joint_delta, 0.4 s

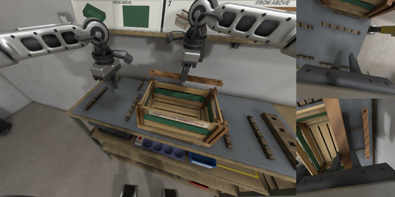R joints 103 27 -90 83 -81 96 -22, 498 -114 194, 4 -1 -100, 98 -21 4, 27. L joints 101 44 -93 101 -81 93 -45, 446 183 153, 0 0 -100, -98 21 0, 22. Torso joints 407. Base. Camera 121 7 423, 71 6 -70, 8 -100 0

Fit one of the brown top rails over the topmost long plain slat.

R487498498500510502503490 B500500500
